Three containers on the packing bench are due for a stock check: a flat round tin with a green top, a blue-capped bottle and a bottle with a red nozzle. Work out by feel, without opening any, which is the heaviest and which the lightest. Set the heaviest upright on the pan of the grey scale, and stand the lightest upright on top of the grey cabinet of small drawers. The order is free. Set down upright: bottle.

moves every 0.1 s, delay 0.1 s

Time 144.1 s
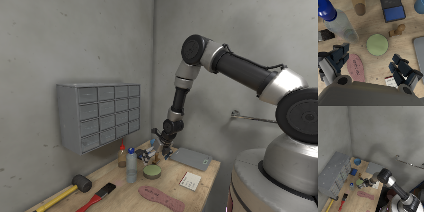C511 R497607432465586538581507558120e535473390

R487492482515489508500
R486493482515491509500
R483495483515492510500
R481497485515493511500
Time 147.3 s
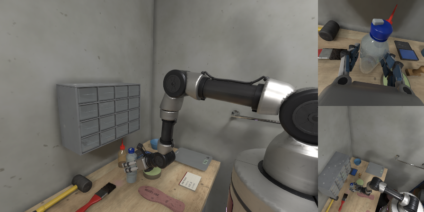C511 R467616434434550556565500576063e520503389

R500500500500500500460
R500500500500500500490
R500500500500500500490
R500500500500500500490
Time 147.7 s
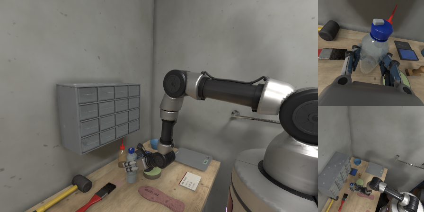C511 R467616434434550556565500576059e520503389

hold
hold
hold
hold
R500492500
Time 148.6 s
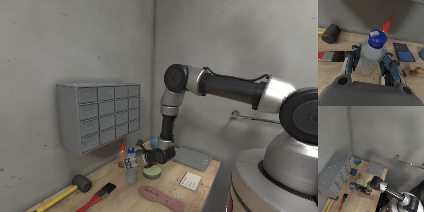C511 R467610434434550556565500576060e521498388

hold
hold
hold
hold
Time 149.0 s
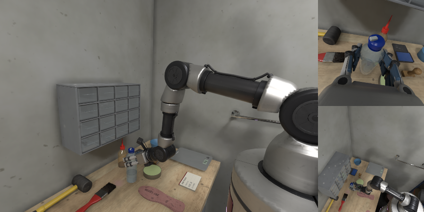C511 R467609434434550556565500576061e521496388

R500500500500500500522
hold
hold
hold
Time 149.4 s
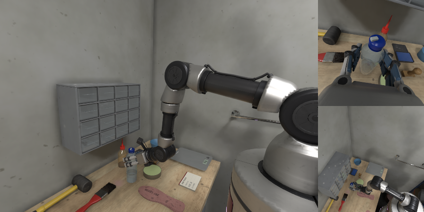C511 R467609434434550556565500576068e521496388

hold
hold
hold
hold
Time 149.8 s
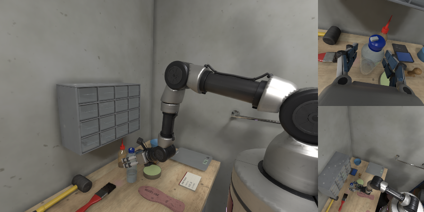C511 R467609434434550556565500576083e521496388

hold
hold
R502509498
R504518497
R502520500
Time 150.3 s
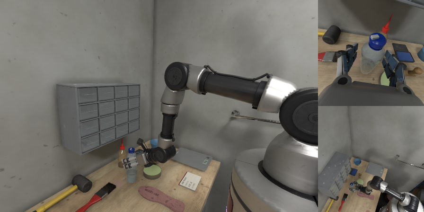C511 R468612434434550556565500576083e521499389

R497515504
R496508504
hold
R500500500
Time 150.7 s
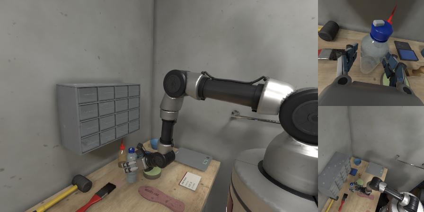C511 R467616435434550556565500576083e520503389

hold
hold
R500500500500500500460
R500500500500500500460
R500500500500500500460
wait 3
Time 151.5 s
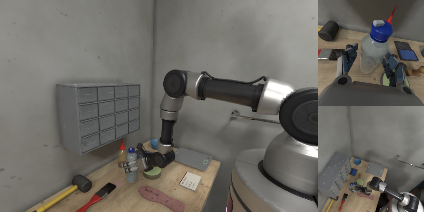C511 R467616435434550556565500576081e520503389

R500500500500500500460
R500500500500500500460
R500500500500500500460
R500500500500500500490
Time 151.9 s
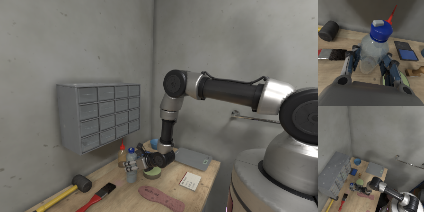C511 R467616435434550556565500576058e520503389

R500500500500500500490
R500500500500500500490
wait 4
R500492500
R500484500
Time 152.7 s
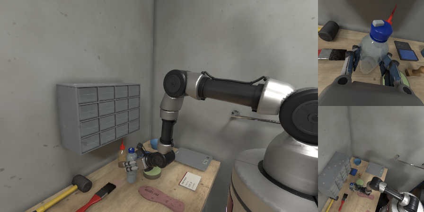C511 R467616435434550556565500576058e520502389

R500479500
R500482500
R499489500
R500496500
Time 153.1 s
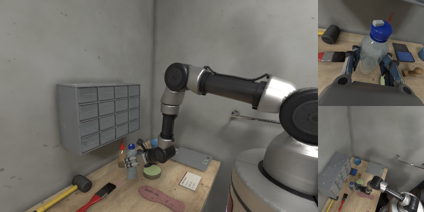C511 R467610435434550556565500576058e521497388

hold
hold
hold
hold
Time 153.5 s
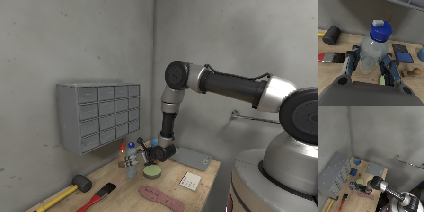C511 R467609435434550556565500576058e521496388

hold
hold
hold
R499502492
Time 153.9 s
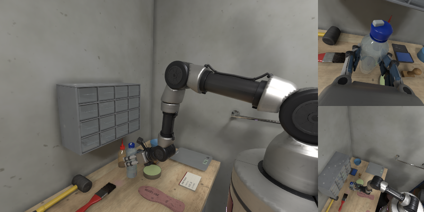C511 R467609435434550556565500576058e521496388

R498504484
R498510480
R499515483
R500517490
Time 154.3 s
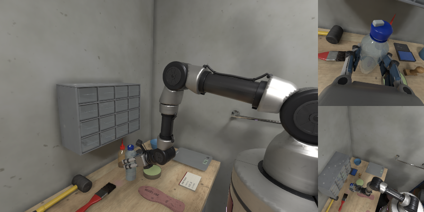C511 R466611429434550556565500576058e518499385

R500514497
R500508500
hold
hold
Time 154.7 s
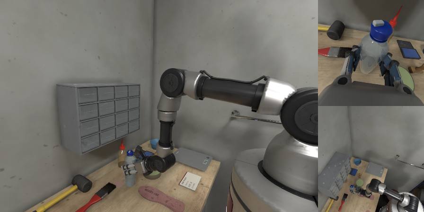C511 R466616428434550556565500576058e517503385

R500500500500500500540
R500500500500500500540
R500500500500500500540
hold
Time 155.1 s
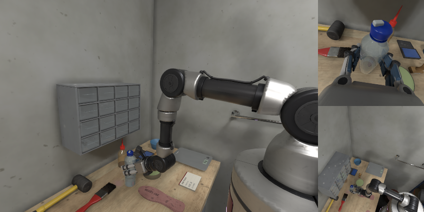C511 R466616428434550556565500576065e517503385

hold
hold
hold
hold
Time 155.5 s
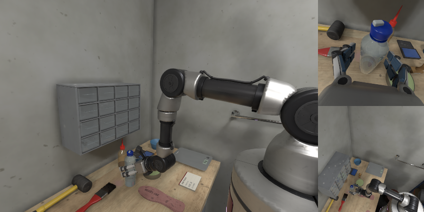C511 R466616428434550556565500576098e517503385

R501500499
R507496494
R513490488
R521483484500498500500
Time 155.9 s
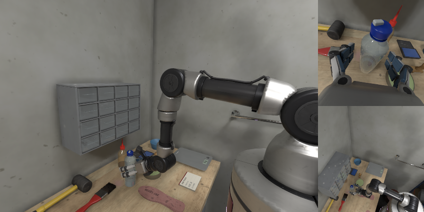C511 R468615426434550556565500576099e517500385

R527478483500496500500
R533473493500492501500
R535471507499488502500
R531474524499486502500
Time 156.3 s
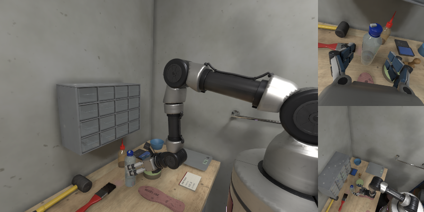C511 R479606422430550551559500581099e526490392

R524480536499486502500
R513487545500487502500
R505494551501488502500
R495502553501489501500
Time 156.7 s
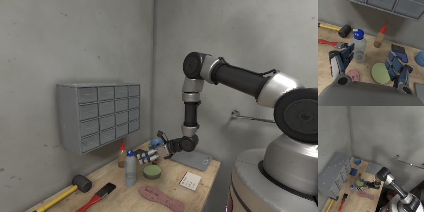C511 R487598436420548537543503590099e545487405

R486510550501490499500
R475517543501491498500
R468521536501492498500
R464523527500494498500
